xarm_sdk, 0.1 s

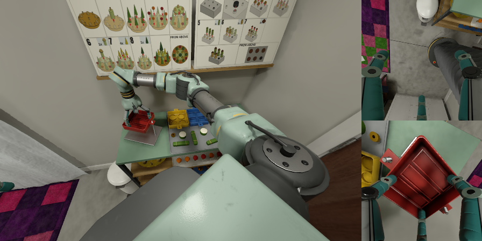R 600 -157 139, -2 -1 -100, 62 78 -2, 114, tips 0 -66 147, 57 33 149, -54 32 150. L 369 288 336, 0 0 -100, 19 -98 0, 142, tips 0 82 147, 71 -41 147, -71 -41 147. Base. Head -39 48. Camera 88 -49 633, 52 -42 -75, -63 -78 0
right.set_servo_cartesian([599.5, -156.8, 139.0, -178.6, -0.6, 141.3])
right.set_gripper_position(681)
right.move_thumb(0.0, -65.8, 147.2)
right.move_index(56.9, 33.4, 148.7)
right.move_middle(-54.4, 31.8, 149.7)
left.set_servo_cartesian([369.2, 288.4, 336.0, 179.8, 0.1, 10.9])
left.set_gripper_position(850)
left.move_thumb(0.0, 82.0, 146.6)
left.move_index(71.1, -41.0, 146.5)
left.move_middle(-71.1, -41.0, 146.5)
base.move(0.0, 0.0, 0.0)
head.move(-39.2, 48.0)

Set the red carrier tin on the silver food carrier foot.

right.set_servo_cartesian([598.9, -156.9, 134.6, -178.6, -0.6, 141.3])
right.set_gripper_position(850)
right.move_thumb(0.0, -91.2, 139.7)
right.move_index(102.8, 51.5, 122.7)
right.move_middle(-102.4, 52.8, 122.7)
left.set_servo_cartesian([369.0, 288.6, 336.0, 179.8, 0.2, 10.9])
base.move(0.0, 0.1, 0.0)
